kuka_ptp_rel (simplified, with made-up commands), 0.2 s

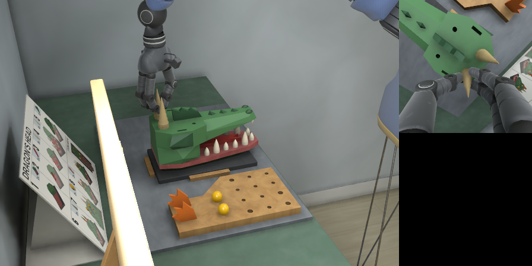R joints 125 26 -126 93 -69 29 111, 834 -171 204, 0 0 -100, 75 66 0, 10, tips 0 -16 176, 15 15 177, -15 17 178. Torso joints 634. Base. Camera 870 1090 809, -10 -87 -49, -99 13 -3

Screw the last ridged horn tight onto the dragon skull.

PTP_REL {A1 -0.92, A2 0.23, A3 1.55, A4 -0.54, A5 -1.80, A6 -0.18, A7 9.63}
GRIP(0.0)
SET_thumb({thumb_x 0.0, thumb_y 3.6, thumb_z -2.6})
SET_index({index_x 0.0, index_y -2.3, index_z -0.9})
SET_middle({middle_x 0.0, middle_y -1.9, middle_z -1.0})
